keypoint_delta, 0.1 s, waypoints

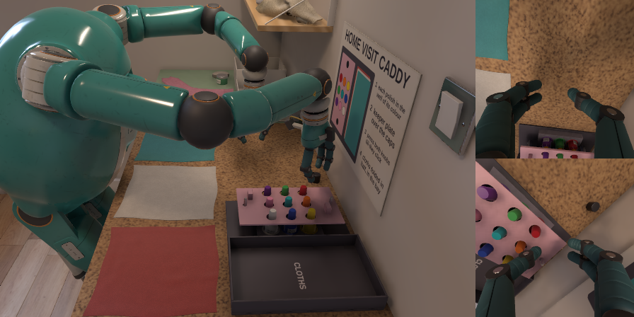R 213 509 791, 17 98 7, 60 -17 78, 40, tips 0 -30 146, 12 28 147, -12 28 147. L 60 536 1014, 2 100 -5, 98 -1 19, 40, tips 0 29 145, 12 -28 147, -12 -28 147. Base. Camera 1411, 1 52 85, 100 -3 0

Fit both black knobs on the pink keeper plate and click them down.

R500510546524497482480503514t500500500i500500500m500500500 L516520629507500499499501491t500500500i500500500m500500500 B500500500
